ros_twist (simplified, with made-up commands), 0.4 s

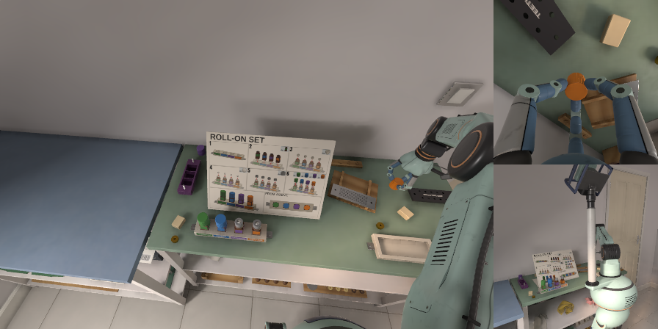R 569 -308 872, -1 1 -100, -38 93 1, 30, tips 0 -23 147, 20 12 146, -19 11 146. Base. Camera 45 217 1562, 62 7 -78, 11 -99 0

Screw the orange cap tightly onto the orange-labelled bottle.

twist: {linear: {x: -0.070, y: 0.153, z: 0.112}, angular: {x: -0.01, y: 0.01, z: 0.45}}
gripper: {position: 0.015}
thumb: {thumb_x: 0.000, thumb_y: 0.000, thumb_z: 0.000}
index: {index_x: 0.000, index_y: 0.000, index_z: 0.000}
middle: {middle_x: 0.000, middle_y: 0.000, middle_z: 0.000}
cmd_vel: {linear: {x: 0.000, y: 0.000}, angular: {z: 0.000}}
